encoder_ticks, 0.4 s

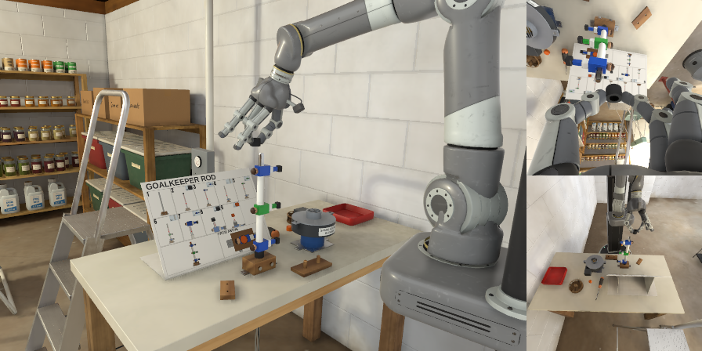R joints 32 0 30 104 -14 61 -105, 605 -8 421, 42 2 -91, 7 100 5, 22, tips 0 -25 175, 30 95 176, 0 21 177, -30 102 174. Torso joints 712. Base. Camera -67 818 546, 60 -77 -22, -78 -62 2
2409,2046,2387,3227,1893,2739,853,22,0,-25,175,30,95,176,0,21,177,-30,102,174,712,0,0,2048

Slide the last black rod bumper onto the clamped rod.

2426,2049,2363,3231,1911,2727,814,7,0,-4,167,30,95,176,0,-9,163,-30,108,170,712,0,0,2048
